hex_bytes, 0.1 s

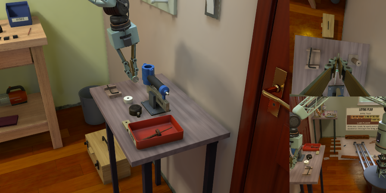R -78 598 1306, 15 99 8, 92 -17 35, 7. Base. Camera 672, -2 48 88, 100 3 0

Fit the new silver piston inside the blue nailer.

7F38047EF7FE7BD79DFF5800800800
